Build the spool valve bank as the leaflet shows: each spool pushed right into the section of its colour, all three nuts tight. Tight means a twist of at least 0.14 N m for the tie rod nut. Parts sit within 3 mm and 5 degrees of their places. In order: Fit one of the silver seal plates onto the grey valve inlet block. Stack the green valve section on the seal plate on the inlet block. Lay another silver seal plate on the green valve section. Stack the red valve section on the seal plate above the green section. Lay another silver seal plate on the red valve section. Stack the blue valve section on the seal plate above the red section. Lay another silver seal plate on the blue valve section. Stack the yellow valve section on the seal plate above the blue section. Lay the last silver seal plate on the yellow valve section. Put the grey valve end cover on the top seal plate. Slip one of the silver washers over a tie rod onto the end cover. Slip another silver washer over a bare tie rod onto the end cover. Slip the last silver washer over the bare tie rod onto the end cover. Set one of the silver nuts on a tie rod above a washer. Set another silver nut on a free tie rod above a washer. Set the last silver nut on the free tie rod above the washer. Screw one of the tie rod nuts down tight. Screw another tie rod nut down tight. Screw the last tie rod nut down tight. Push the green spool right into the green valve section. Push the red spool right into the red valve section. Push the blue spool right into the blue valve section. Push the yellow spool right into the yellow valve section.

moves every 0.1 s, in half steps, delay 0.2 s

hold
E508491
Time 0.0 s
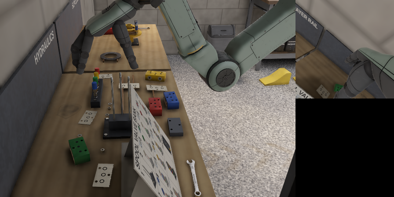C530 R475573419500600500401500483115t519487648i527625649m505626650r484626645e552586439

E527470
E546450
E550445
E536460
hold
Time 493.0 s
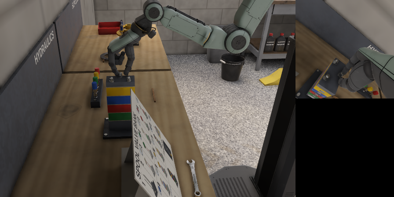C530 R474618507500600501400500492003t520539649i521572650m508552590r487549580e585589522

R522504467i499503501
R531504495t504504499
R520504528t501501500i500502500
R501504545
R479504532
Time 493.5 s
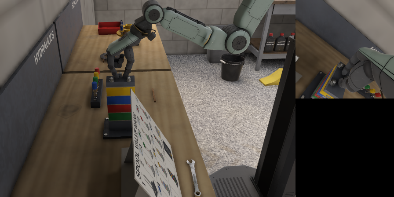C530 R476618501500600501400500492004t520539649i521573650m508552590r487549580e585589520

R470506508
R483504474i499499500
R501504456
R522504467t502504499
R530504497t501503499
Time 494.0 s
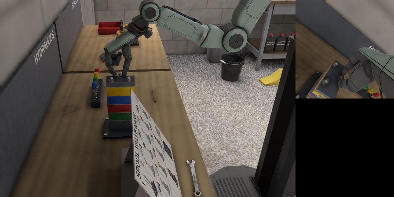C530 R472618505501600500400501492008t518536650i521573650m508552590r487549580e582588521

R521504531t500501500
R501504545
R479504532t500499500
R470506508
R481504473i500499500
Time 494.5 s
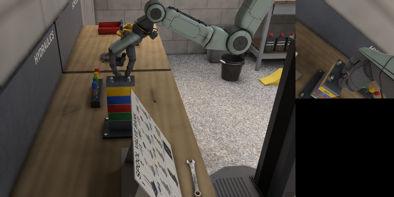C530 R476618504500600500400500491006t519540649i521577651m508552590r487549580e586589522

R501504456
R522504467t502505499
R533504496
R522504529
R500504547
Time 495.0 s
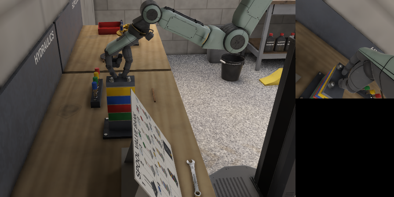C530 R474618501500600501400500492005t519538649i521573650m508552590r487549580e584589520

R476504532t500500501i499500499
R469506509
R483504474i499499499
R503504455t501502499
R522504467t504505499i500500501
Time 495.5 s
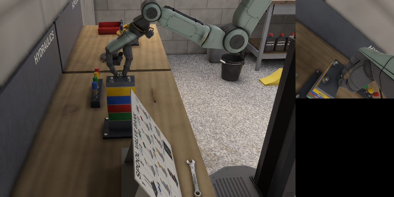C530 R473618506501600500400501492007t519537650i521573650m508552590r487549580e583588522

R530504497t503504499i500501501
R519504530
R505504543t500499500
R490502517
R487502495i499495499
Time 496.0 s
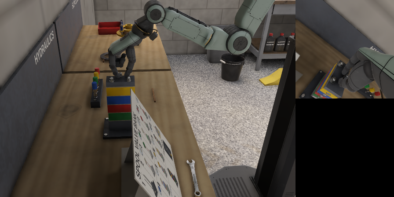C530 R477618503500600501400500492004t520540649i521574650m508552590r487549580e586590521

R493502489i500495499
Ri500497499
R500500496
hold
R500500500500494500500t500497500i499502500
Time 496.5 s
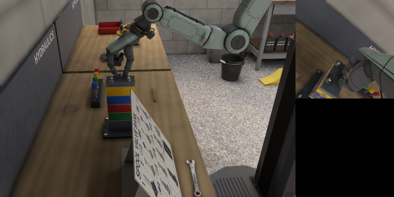C530 R474618504501600501400501492004t520539649i521573650m508552590r487549580e584589521

R502504497500476500500
R503506495501456498500t500498500i499503500
R502506497501442498500i499503500
R498506499498434499500i499503500
R496508502498430499500
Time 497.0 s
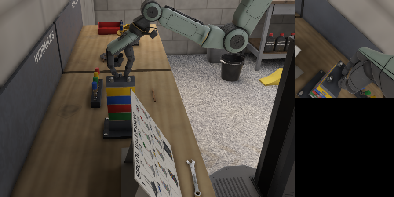C530 R475618503501600501403501474008t520536649i521574650m508552590r487549580e583588522

R498508503499430497500i499503501
R500508504499438497500i499503501
R501508503497450498500
R502508501498468499500
R503508499501486498500
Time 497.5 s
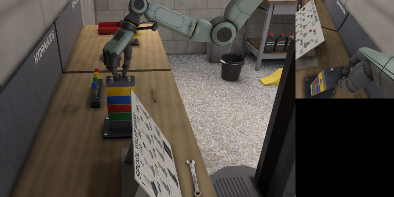C530 R474618503500600501437501423009t520536649i521576650m508552590r487549580e572583527

hold
hold
R501510503499500497500
R499510509
R499510509502502497500
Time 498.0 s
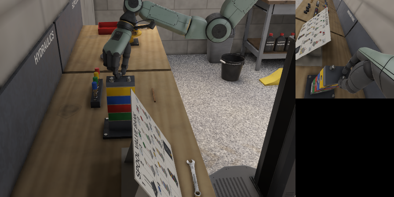C530 R474618504499600500449500414009t520536649i521576650m508552590r487549580e569580529

hold
hold
R499512506i500499500
R498514508
hold
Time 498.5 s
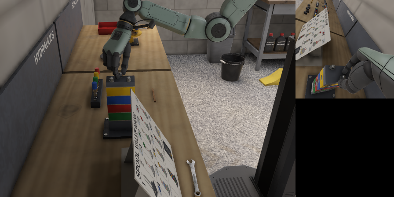C530 R474618504501600500448500414009t520536649i520577650m508552590r487549580e568580529

R499514506503500499500
hold
Ri499499500
Rt500502500i500498500
R502514504t500505500i501495500
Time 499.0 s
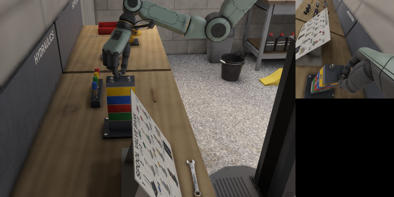C530 R474618505500600500449500414009t520536649i521576650m508552590r487549580e568580529

R501516505504502498500
Rt500505500i501494500
Rt499502500i500493499
Rt500499500i501492499
Ri501491499
hold
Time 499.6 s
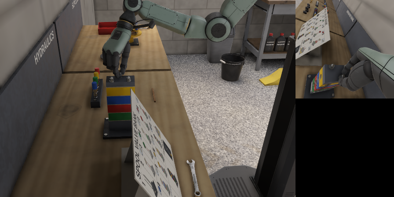C530 R473618505500600500448500415003t520541649i521574651m508552590r487549580e568580529

Ri501491499
R504518505i501491499
R504518505504508498500t500509498i502488497m500500499r500500499
R504518505502522497500t502523492i505475489m500500497r500500496
R503518507502532497500t504536485i508463481m500500496
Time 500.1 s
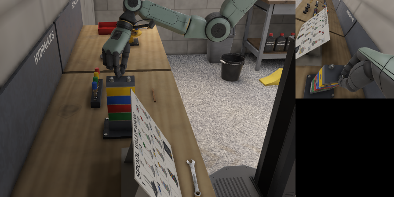C530 R473618505499600500447500415002t520539649i521570652m508552590r487549580e568580529

R504518505504536498500t505539482i507459477m500500496r500500496
R507516504504536498500m500500496r500500497
R503516507504538498500i507461478m500500496r500500497
R500516507504534498500m500500496r500500497
R501516510504524498500m501500496r500501497
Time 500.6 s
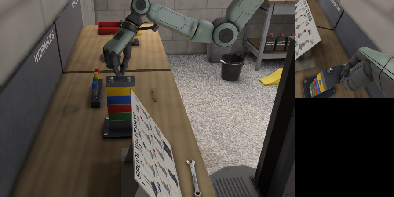C530 R474618504500600499424499435000t513543648i523566650m508552584r487549574e575584528

R501516510504516498500t514538482i507463479m501500496r500501497
R499502502500494500500
Rt515538482m500501497r500501497
R498502503
hold
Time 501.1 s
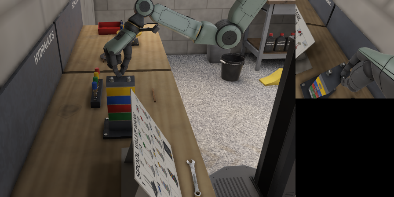C530 R474618504500600499417499444000t511543647i523565650m509552578r487550570e578586526

Rt516538482m500501499r500501499
R500500500500500500500
hold
hold
hold
